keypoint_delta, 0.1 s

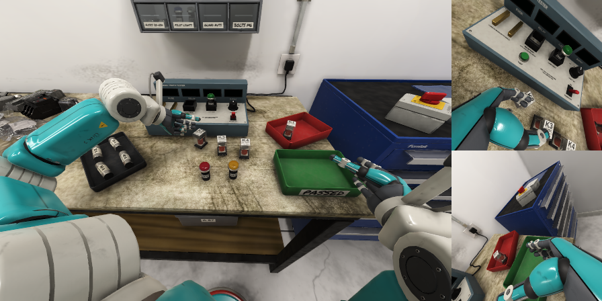R 198 179 163, -32 14 94, 89 39 24, 63, tips 10 -8 81, 14 69 82, 3 70 83, -8 70 80, -19 69 68. L -82 219 335, 91 34 24, 41 -73 -54, 40, tips 10 -6 82, 16 -56 83, 4 -55 82, -6 -26 44, -14 -26 39. Camera 1225, 0 69 72, 100 0 0

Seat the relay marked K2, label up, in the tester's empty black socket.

R500500500500500500500500500 L497517483496454541503480519t500500500i500501500m500500500r500500499l500500499
